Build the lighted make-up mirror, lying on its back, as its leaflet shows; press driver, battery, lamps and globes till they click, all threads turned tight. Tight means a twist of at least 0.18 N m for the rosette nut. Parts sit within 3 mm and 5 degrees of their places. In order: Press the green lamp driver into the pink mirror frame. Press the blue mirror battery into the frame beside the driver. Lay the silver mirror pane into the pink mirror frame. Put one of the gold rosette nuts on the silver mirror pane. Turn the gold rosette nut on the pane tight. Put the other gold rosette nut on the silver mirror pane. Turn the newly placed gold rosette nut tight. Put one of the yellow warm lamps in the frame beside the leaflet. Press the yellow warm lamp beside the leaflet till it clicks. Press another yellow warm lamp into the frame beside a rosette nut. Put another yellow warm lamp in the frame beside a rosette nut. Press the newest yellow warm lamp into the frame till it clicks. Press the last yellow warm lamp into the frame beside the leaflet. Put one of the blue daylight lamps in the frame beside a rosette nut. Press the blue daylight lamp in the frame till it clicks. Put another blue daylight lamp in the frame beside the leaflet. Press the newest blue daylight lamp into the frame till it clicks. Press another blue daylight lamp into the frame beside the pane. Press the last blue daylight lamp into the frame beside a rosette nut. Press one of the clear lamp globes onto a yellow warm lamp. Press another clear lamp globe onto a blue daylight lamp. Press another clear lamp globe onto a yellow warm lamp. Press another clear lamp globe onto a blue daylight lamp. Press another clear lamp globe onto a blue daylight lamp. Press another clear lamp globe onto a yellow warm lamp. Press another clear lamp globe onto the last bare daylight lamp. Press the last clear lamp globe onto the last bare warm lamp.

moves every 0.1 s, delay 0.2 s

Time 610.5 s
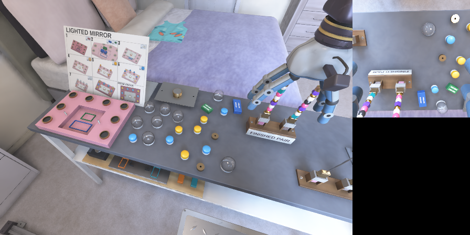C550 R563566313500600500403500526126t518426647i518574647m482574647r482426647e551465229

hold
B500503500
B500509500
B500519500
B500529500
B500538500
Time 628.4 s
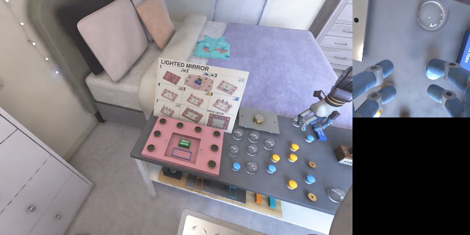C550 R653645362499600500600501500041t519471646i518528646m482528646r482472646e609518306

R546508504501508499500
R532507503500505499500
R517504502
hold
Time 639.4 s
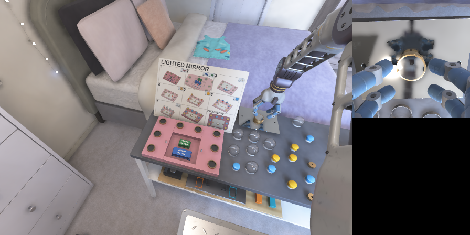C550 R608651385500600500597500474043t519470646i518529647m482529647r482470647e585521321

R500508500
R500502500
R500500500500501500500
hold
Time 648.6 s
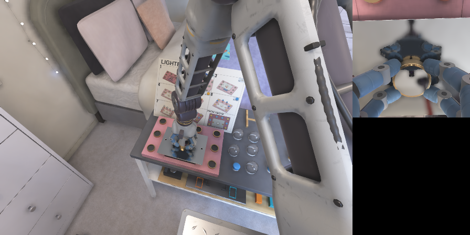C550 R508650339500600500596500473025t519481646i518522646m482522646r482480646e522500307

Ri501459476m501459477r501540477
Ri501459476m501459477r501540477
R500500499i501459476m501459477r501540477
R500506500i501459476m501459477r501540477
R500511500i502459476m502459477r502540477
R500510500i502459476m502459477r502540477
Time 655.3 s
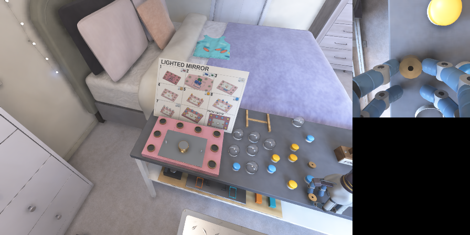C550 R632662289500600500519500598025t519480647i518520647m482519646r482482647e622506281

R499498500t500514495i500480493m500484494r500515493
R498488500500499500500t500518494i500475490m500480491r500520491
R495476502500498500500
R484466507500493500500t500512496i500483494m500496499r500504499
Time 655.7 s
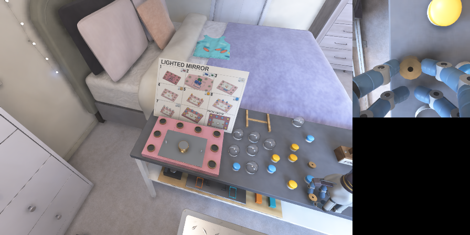C550 R632661289500600500519500598022t519481646i518518646m482508643r482493642e622506281

R470463512500487500500t500507498i500489497m500502502r500498502
R457470517500479500500m500502501
R448481521500472500500t500509497i500487496m500500499
R443491523500466500500t500511496i500484494m500497498r500503498
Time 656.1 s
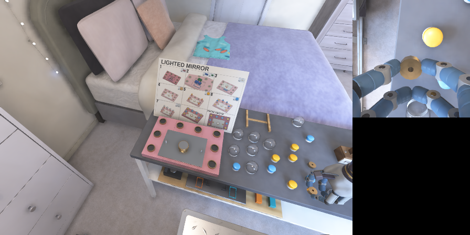C550 R623647292500600500505500600022t519481647i518519647m482508643r482493643e610494279

R442496523500463500500t500512495i500482493m500494497r500505497
R444500522500461501500t500514495i500480492m500493497r500507496
R446500521500460501500t500515494i500478491m500491496r500509496
R448501520500460501500t500517493i500476489m500490495r500510495
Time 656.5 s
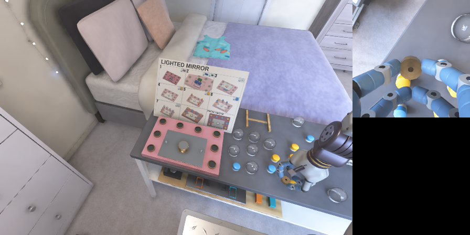C550 R599644301501600500455500589022t519481646i518519647m482507642r482494642e592488287

R450500520500460500500
R451500519500460500500
R452500519500460500500i500476490
R453500518500460500500
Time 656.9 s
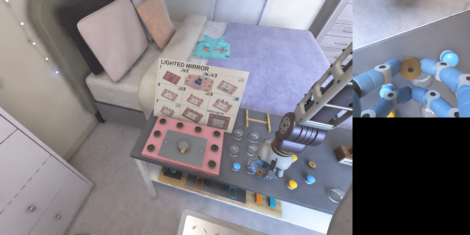C550 R576644310500600500412500547021t519481646i518518646m482506642r482494642e575488296

R454501517500460501500t499514494i500480492m500494497r500507497
R454501517500460501500t499509497i500487496m500500501r500501500
R453500518500460501500t500508497i500488496m500501501r500499500
R453499518500459500500i500489497m500502501r500498501
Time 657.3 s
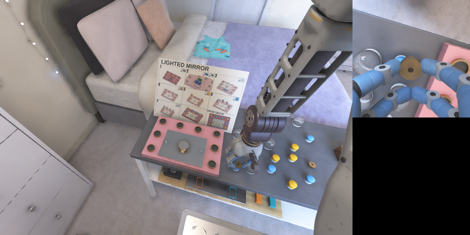C550 R556644317500600500401500489021t518481646i518518646m482506642r482494642e558488300

R453500518500459500500i500487496m500500499r500501500
R452500518500460501500t500511497i500485495m500497499r500503499
R450500519500460501500t500509497i500487495m500499500r500501499
R448500520500460500500t500510496i500484494m500497499r500503498
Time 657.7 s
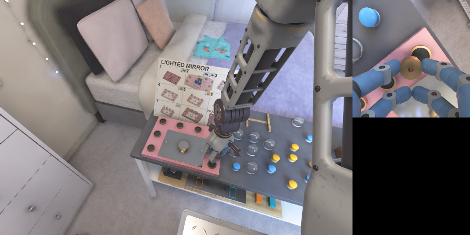C550 R536644325501600500425500434022t519481646i518519647m482508643r482493643e542490302

R446500520500460500500t500512496i500482493m500495498r500505498
R445501521500461501500t500514495i500480492m500493497r500507497
R443502522500463501500t500515494i500478491m500491496r500509496
R443504522500467501500t500516493i500476489m500490495r500510495
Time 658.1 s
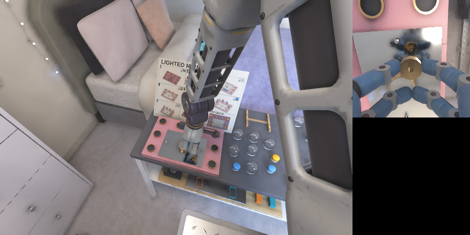C550 R513644333501600500476500403021t519481647i518519647m482507643r482494642e527493302

R446505520500471501500
R458507516501479501500
R471507511501487500500t500514495i500479492m500493497r500507497
R485504506500494500500t500512495i500482493m500496498r500504498
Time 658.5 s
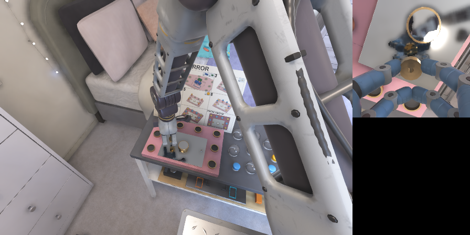C550 R489646342500600500523499403020t519482646i518518646m482506642r482495642e514500303

Rt500507498i500489497m500502501r500498501
hold
hold
R502504500i500488496
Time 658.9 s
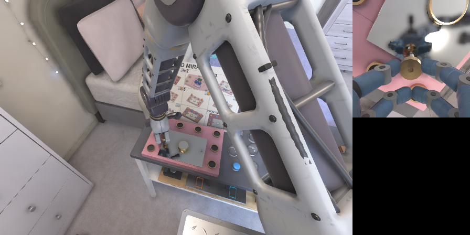C550 R484647344500600500531500405022t519481647i518519647m482507643r482493643e509504304

R504508500
R503510500
R501509500
R500506500
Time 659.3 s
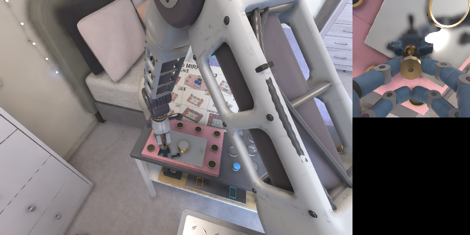C550 R485649344500600500531500405022t519481647i518519647m482508643r482493643e509504305

hold
hold
R500503503500523500500
R500506506500547500500
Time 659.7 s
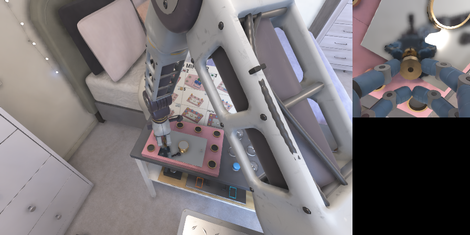C550 R485651344500600500531500405022t519481647i518519647m482508643r482493643e508506306

R501505508500556500500t499509496i500487495m500499499r500501499
R502502507500556500500t499510496i500485494m500497498r500503498
R503501507500556500500t500511495i500483493m500494497r500505497
R505501506501556500500t500513495i500481492m500493497r500507497
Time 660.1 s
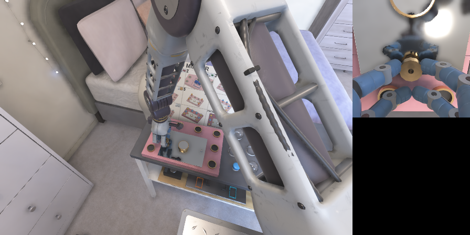C550 R485653346500600500467500406020t518482646i518518647m482508643r482493643e508508308

R506500506501556500500t500514494i500479491m500491496r500509496
R506500504500556500500t500515494i500476490m500490495r500510495
R507500503500556500500
R508500502500556500500
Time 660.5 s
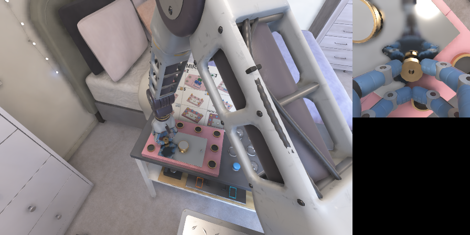C550 R487653348500600500408500461019t518483646i518518646m482506642r482494642e510509309

R508500500501556500500
R508500498501556500500
R507500497500556500500
R506500496500556500500
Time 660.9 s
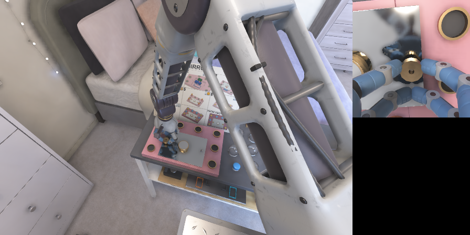C550 R490653348500600500409500542019t519483646i518518646m482506642r482495642e511508309

R505500495500556500500
R504500493500557500500
R503500493500557500500
R501500493500556500500
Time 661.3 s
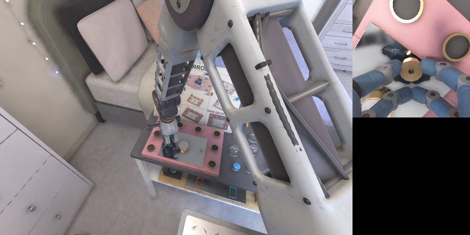C550 R492653346500600500461500592019t519483646i518518646m482506642r482495642e512507309

R500500492500556500500
R498500493500556500500
R497500493499556500500
R496500494499556500500
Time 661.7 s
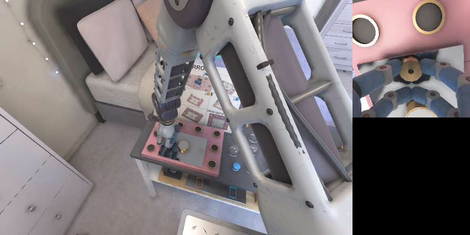C550 R491653343500600501552500586019t519483646i518518646m482506642r482495642e512506308

R495500495500556500500
R494500496500556500500
R493500498499557500500
R493500500499557500500
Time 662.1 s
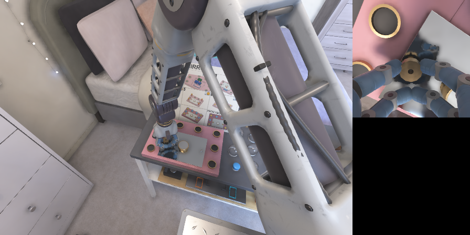C550 R489653341500600501598500519019t519482646i518517646m482506642r482495642e510506307

R493500501500556500500
R494500502500552500500
R496500501500533500500
R498500500500512500500
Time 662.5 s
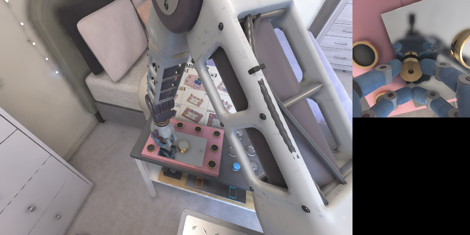C550 R486653342500600500586500448019t519483646i518517646m482506642r482495642e509507307

hold
hold
R499500499500496500500t500508497i500488496m500495498r500505498
R500500498500492500500t500499500i500499500m500499500r500501500
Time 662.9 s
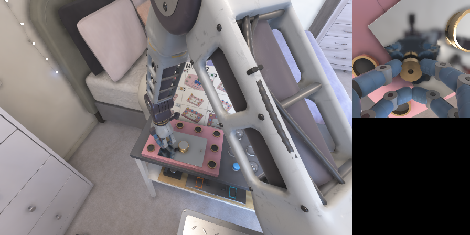C550 R486653343500600500567500425019t519482646i518517646m482506642r482495642e508507307

R500500497500485500500i500501500m500501500r500499500
R501501496500476500500
R503501495500461500500t500500499m500501500r500499500
R506500495500448500500i500500499m500501500r500499500
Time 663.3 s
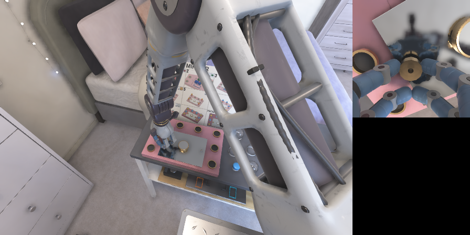C550 R486653342500600500578500437024t519480647i518520647m482507643r482493642e508507306

R508499497500442500500t500497500i500503500m500504500r500496500
R509498499500441500500t500496500i500504499
R509499501500441500500
R509499504500442500500t500499500i500501500m500506502r500494502
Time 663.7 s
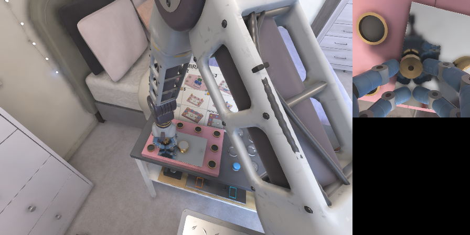C550 R489653340500600500600500508028t519478646i518522647m482510642r482491642e509506306

R507500506500442499500t500501501m500508503r500491503
R506500507500441500500m500509503r500491503
R505500508500441500500i500499500m500507502r500493502
R503500509500441500500
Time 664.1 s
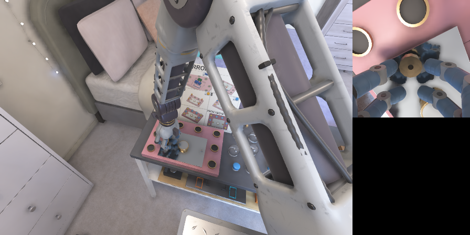C550 R492653342500600500558500581031t519477647i518524646m482517645r482484644e512505307

R500500509500441500500m500503501r500497501
R499500509500442500500
R497500508500442500500
R495500507500441500500
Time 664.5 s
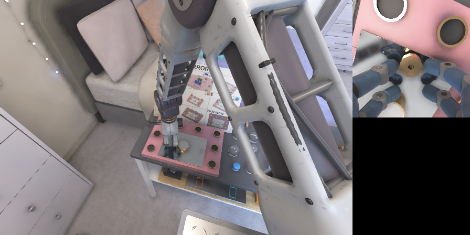C550 R493653346500600500475500597030t519477647i518523646m482522646r482478646e513506309

R493500506500441500500
R492500505500442500500
R491500503500442500500
R491500501500441500500
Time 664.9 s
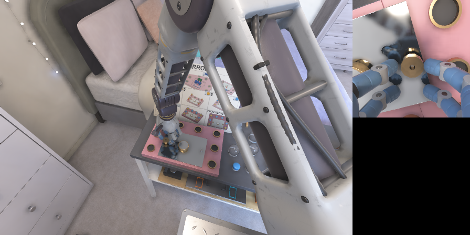C550 R490653349500600500410500543030t519477647i518523646m482523646r482478646e512508310

R491500499500441500500
R492500498500442500500
R492500496500442500500
R493500494500441500500
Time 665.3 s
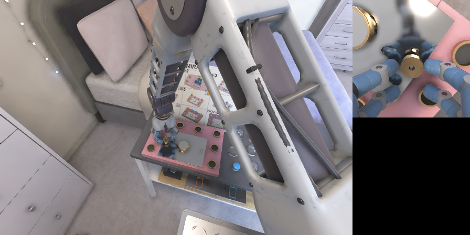C550 R487653349500600500409500458030t519477647i518523646m482523646r482478646e510509309

R495500492500441500500
R497500491500442501500
R498500491500442501500
R500500491500445500500
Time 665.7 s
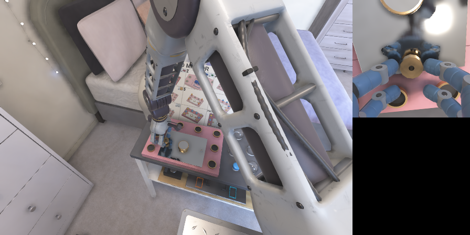C550 R484653346500600500474500404030t519477647i518523646m482523646r482478646e508508308

R501500495500465500500
hold
hold
R500500500500500500500
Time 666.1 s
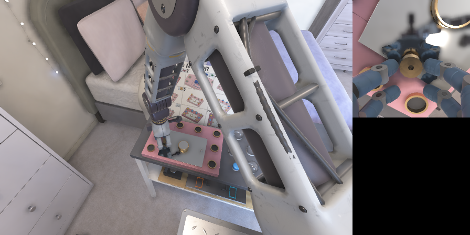C550 R484653343500600500535500406030t519477647i518523646m482523646r482478646e508507307

hold
Rt500503499i500499500m500499500r500501500
R500500500500504500500t500506499i500495500m500495500r500504500
R500500501500507500500i500492500
R499500501500508500500t500502500i500496500m500495500r500504500
R500500501500508500500t500499500i500501500m500495500r500504500
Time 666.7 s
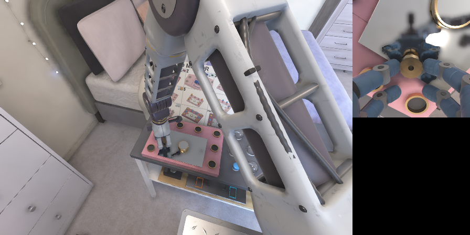C550 R484653343500600500533500405024t519480646i518521646m482520647r482480646e508507307

R500500501500508500500m500495500r500504500
R500500502500510500500r500504500
R499500503500516500500t500507498i500490497m500493497r500507497
R500500504500525500500t500513495i500481493m500486493r500514493
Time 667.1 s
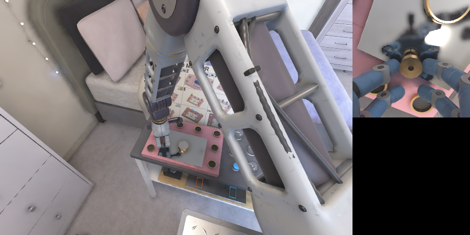C550 R484653344500600500521500402026t519479647i518521647m482515647r482484646e508508307

R501500506500539500500t500517493i500475490m500481490r500519491
R502500508500550500500m500486493r500514494
R504500508500555500500t500516494i500476490
R506500507500557500500
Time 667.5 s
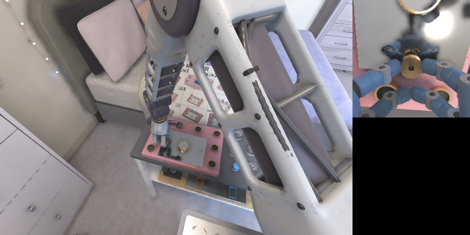C550 R484653346500600500475500403021t519482646i518519646m482505642r482494642e508508308

R507500506500558500500
R508500504500557500500
R509500503500557500500
R509500501500557500500
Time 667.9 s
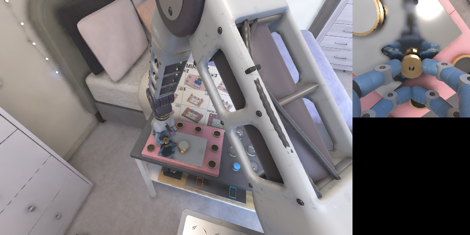C550 R486653349500600500411500455021t519482646i518519646m482505642r482494642e510509309

R509499499500557500500
R509499497500557500500
R508500495500557500500
R507500494500557500500
